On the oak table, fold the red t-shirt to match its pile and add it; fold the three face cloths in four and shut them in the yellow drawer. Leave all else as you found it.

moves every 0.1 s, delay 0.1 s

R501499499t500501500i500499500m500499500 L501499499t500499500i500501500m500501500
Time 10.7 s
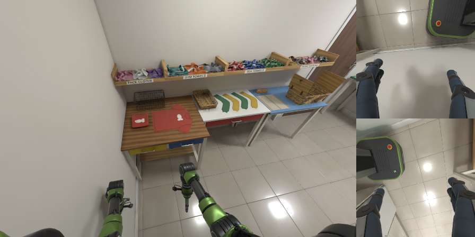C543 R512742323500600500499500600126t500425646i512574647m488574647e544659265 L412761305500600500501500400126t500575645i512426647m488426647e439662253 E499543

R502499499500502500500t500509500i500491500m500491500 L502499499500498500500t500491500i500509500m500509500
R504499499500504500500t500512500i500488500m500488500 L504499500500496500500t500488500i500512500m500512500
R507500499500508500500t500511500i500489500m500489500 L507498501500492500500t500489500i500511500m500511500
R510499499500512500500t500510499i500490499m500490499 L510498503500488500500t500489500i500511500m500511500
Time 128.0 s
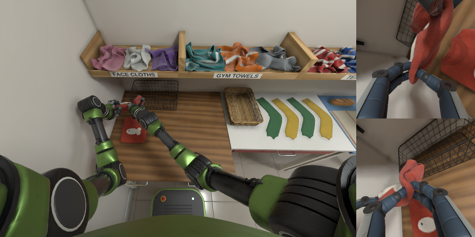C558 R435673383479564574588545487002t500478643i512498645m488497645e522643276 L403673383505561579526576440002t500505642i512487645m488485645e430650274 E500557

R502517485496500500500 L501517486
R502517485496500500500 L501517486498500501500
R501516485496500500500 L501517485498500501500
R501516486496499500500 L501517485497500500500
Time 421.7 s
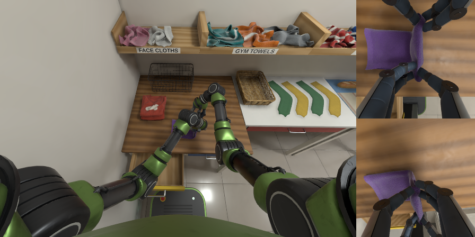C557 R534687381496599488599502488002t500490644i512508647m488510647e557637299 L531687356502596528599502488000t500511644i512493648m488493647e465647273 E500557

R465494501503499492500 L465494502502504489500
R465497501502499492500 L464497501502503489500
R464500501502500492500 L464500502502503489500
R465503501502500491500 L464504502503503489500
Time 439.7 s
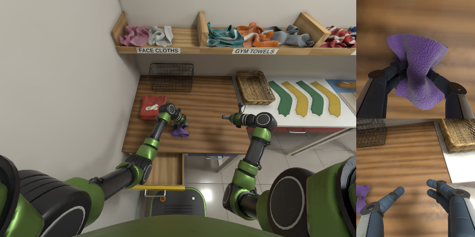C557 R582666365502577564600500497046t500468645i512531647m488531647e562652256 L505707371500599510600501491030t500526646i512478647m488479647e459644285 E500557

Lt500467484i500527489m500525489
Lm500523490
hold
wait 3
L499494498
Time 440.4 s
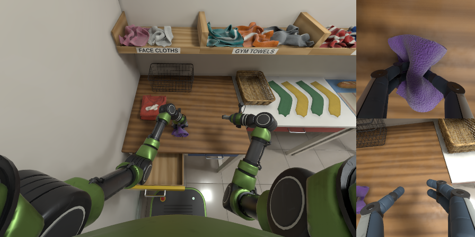C557 R582666365502577564600500497046t500468645i512531647m488531647e562652256 L505707370500599510600501491018t500519644i512485645m488484645e459644285 E500557

L499486498
L498475497
L498469496
R499499499 L495469492
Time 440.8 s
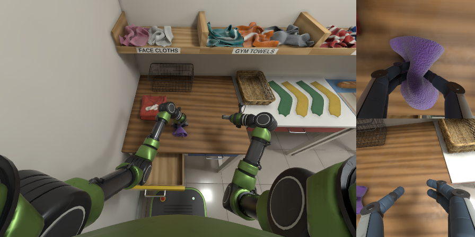C557 R582666365502577564600500497046t500468645i512531647m488531647e562652256 L505701370500599510600501491017t500519644i512485645m488484645e459645284 E500557

L491473487500499500500
L483478479
L476481472
L470484465500499499500
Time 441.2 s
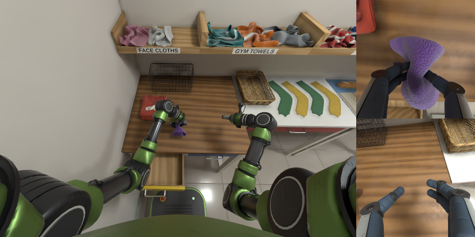C558 R576670361501577564600500499046t500468645i512531647m488531647e558657252 L496697360500599510600501493017t500519644i512485645m488484645e453651275 E500557

L467487461500498499500
L466491460
L467494460
L468497462499499501500
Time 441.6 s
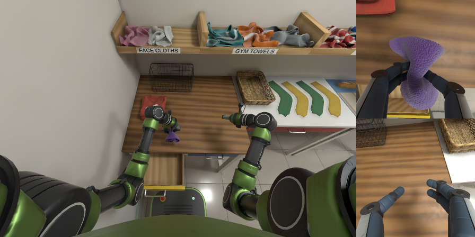C557 R582666365502577564600500497046t500468645i512531647m488531647e562652256 L490688352500599511600500493017t500519644i512486645m488484645e452651267 E500557

L469499463499499502500
L468501464
L467502463500499502500
L466503462500499502500
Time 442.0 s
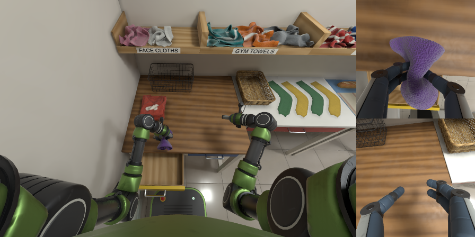C557 R582666366502577564600500497046t500468645i512531647m488531647e562652256 L478688339499599510600502494017t500519644i512486645m488484645e448653254 E500557

L466504462500499503500
L467504463
L469505464500499502500
L471506465499498502500
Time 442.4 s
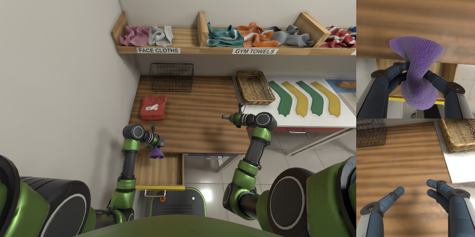C557 R582666366502577564600500497046t500468645i512531647m488531647e562652257 L467689326496599511600505494017t500519643i512485645m488484645e446652239 E500557

L474507467499498503500t500473487
L477507469
L480509471500499502500
L483516473
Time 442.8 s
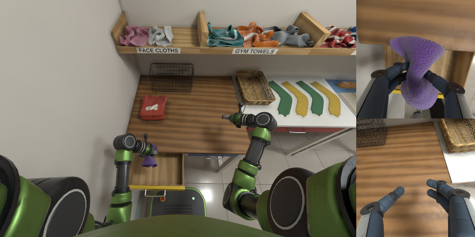C557 R582666366502577564600500497046t500468645i512531647m488531647e562652257 L457692315493599510600507496017t500519643i512485645m488484645e448650227 E500557

L486525474
L488535476500499501500
L489542479
L492545484500499500500
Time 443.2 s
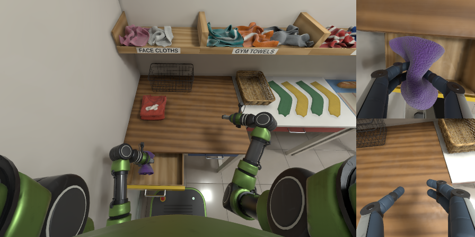C557 R582666366502577564600500497046t500468645i512531647m488531647e562652257 L452702307492599510600508496017t500519643i512485645m488484645e451647217 E500557

L495545490500499499500
L497544494500499497500
L498543497500500496500
L498541499500500495500
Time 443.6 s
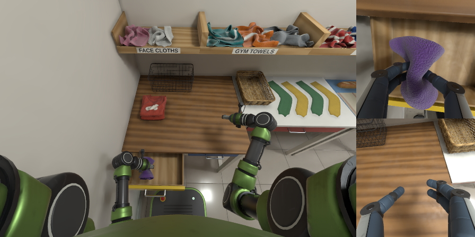C557 R582666366502577564600500497046t500468645i512531647m488531647e562652257 L451718303494599510600506497017t500519643i512485645m488484645e454646215 E500557

L499537499500500496500
L499530500500500496500
L500523499
L499513499
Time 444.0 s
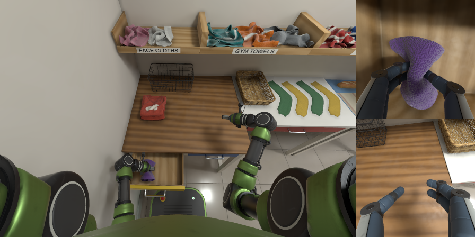C557 R582666366502577564600500497046t500468645i512531647m488531647e562652257 L450730303499600509600501496017t500519644i512486645m488484645e455648219 E500557

L499506499501499499500
hold
L500500499
hold
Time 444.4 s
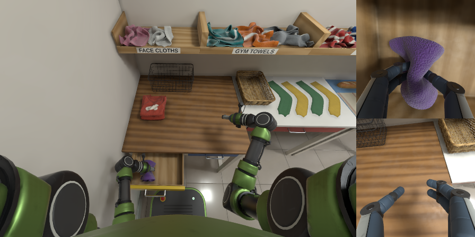C557 R582666366502577564600500497046t500468645i512531647m488531647e562652257 L450733303500599510600501497017t500519644i512486645m488484645e455648220 E500557

hold
L500501499
L500502499
L500504499
L500506500
L500508500
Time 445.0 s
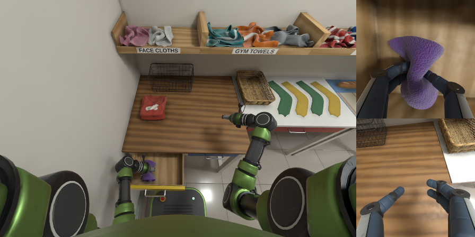C557 R582666366502577564600500497046t500468645i512531647m488531647e562652257 L450734303500599510600501497017t500519644i512486645m488484645e455648220 E500557

L500509499
L500509499
L500509499
L499507499
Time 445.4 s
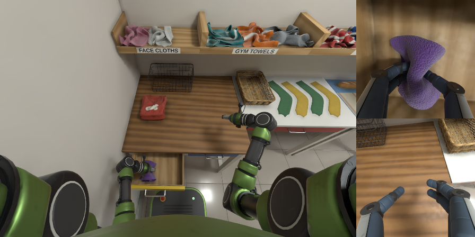C557 R582666366502577564600500497046t500468645i512531647m488531647e562652257 L450737303500599510600501497017t500519644i512486645m488484645e454649221 E500557

L499506499
Lm500520492
hold
L500503499
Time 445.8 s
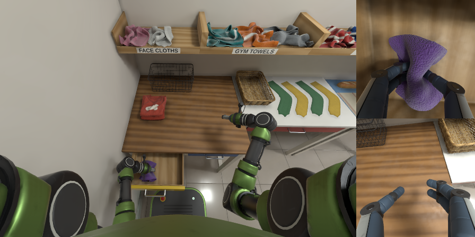C557 R574674362502577564600500498046t500468645i512531647m488531647e555660253 L443746299500599510600500497017t500519644i512486645m488484645e448657218 E500557

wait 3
Lt500478490i500515494m500515495
Lt500499499i500494501m500495501
Lt500526503i500469503m500471503
Lt500535502i500464502m500464502
Lt500538500i500462499m500462499
Lt500531497i500470496m500470497
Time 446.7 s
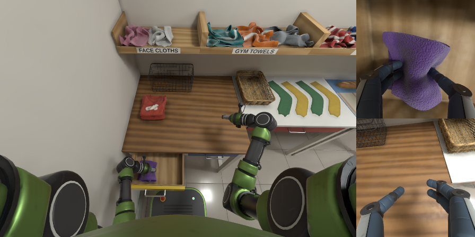C557 R575674362502577564600500498046t500468645i512531647m488531647e555660253 L443746299500599510600500497065t500541646i512459648m488459648e448657218 E500557

Lt500523496i500479495m500479496
Lt500515497m500486497
Lt500502500i500501501m500497500
Lt500482503i500515503m500514502
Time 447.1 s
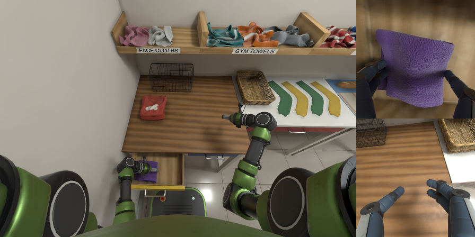C557 R582666366502577564600500497046t500468645i512531647m488531647e562652257 L450739303500599510600500497117t500568643i512434643m488434644e454649222 E500557

Lt500467503i500526504m500526503
Lt500457498i500532501m500534501
Li500525499m500527499
Lt500478495i500520497m500521497
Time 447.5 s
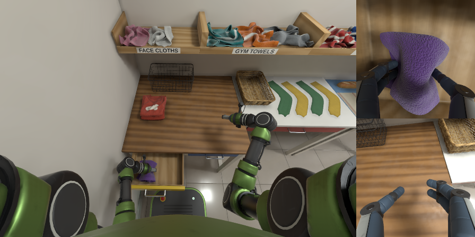C557 R582666366502577564600500497046t500468645i512531647m488531647e562652257 L450739303500599510600500497055t500533645i512461647m488460647e454649222 E500557

Lt500489498i500515498m500515498
Lt500496500i500509499m500509499
Lt500500501i500505500m500505500
Lt500501502m500502501
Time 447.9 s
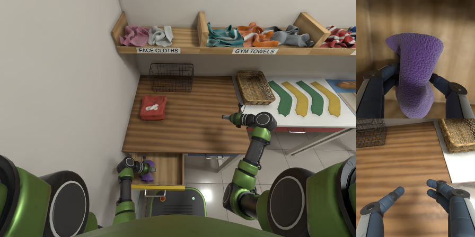C557 R582666366502577564600500497046t500468645i512531647m488531647e562652257 L450739303500599510600500497028t500521643i512476645m488476645e454649222 E500557

Lt500501502i500501501m500501501
Lt500501502i500500501
hold
Li500501500
hold
hold
Lm500501500
Lt500500499
Lt500500499
Lt500501500
Lt500500501
hold
Lt500499500
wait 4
L500499499t500503501i500497501m500497501
Lt500514501i500486501m500486501
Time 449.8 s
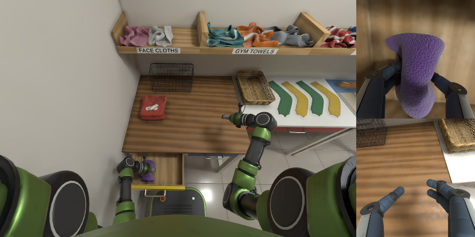C557 R582666366502577564600500497046t500468645i512531647m488531647e562652257 L450739303500599510600500497033t500525645i512475647m488475646e454649222 E500557

Lt500524500i500477500m500476500
Lt500523499i500477499m500477499
Lm500484499
hold
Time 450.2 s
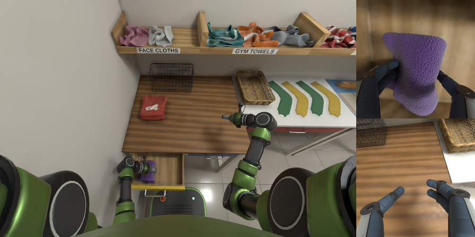C557 R582666366502577564600500497046t500468645i512531647m488531647e562652257 L450739303500599510600500497076t500548646i512454647m488454647e454649222 E500557

Lt500503500i500497500
hold
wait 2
L500496500
L500492500
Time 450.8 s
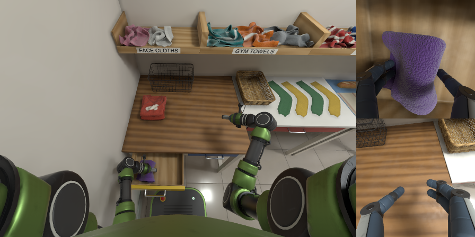C557 R582666366502577564600500497046t500468645i512531647m488531647e562652257 L450739303500599510600500497086t500552646i512449647m488449647e454649222 E500557

L500487499500500501500
L501482499500500502500
L501479499
L501476499500500502500
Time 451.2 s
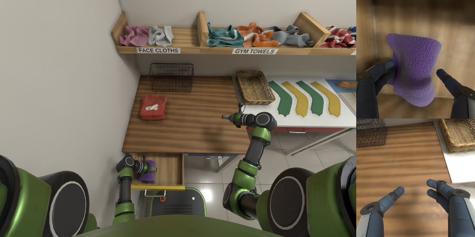C557 R582666366502577564600500497046t500468645i512531647m488531647e562652257 L451734303499599510600502497086t500552646i512449647m488449647e454648220 E500557

L501475499500500502500
L501475499500500502500
L502476499500500502500
L501479499500500502500
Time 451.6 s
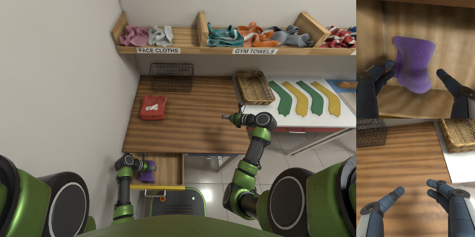C557 R582666366502577564600500497046t500468645i512531647m488531647e562652257 L451725303496599510600504497086t500552646i512449647m488449647e454647217 E500557

L501483499
L500487499500500501500
L500492499
hold
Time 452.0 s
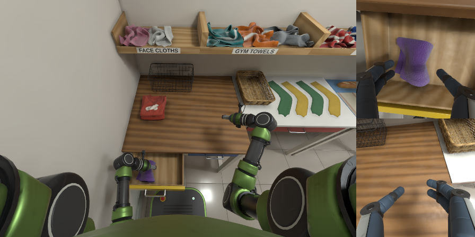C557 R582666366502577564600500497046t500468645i512531647m488531647e562652257 L451720303495599510600506497086t500552646i512449647m488449647e454647215 E500557

hold
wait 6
L504501499500500503500t500492500i500508500m500509500
L509501498500499506500t500488500i500512500m500512500
L515502496500499510500t500488500i500512500m500512500
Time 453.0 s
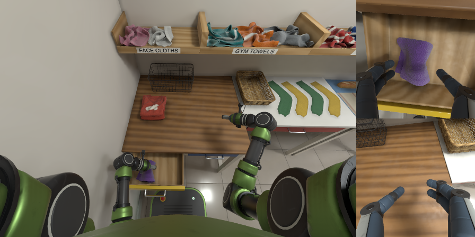C557 R582666366502577564600500497046t500468645i512531647m488531647e562652257 L452719303494599510600507497084t500551646i512450647m488450647e453647215 E500557

L518503495500498512500t500488500i500512500m500512500
L521505494500498515500t500488500i500512500m500511500
L522507494500498517500t500492499i500506499m500506499
L520510494500498518500t500498500i500502500m500502500
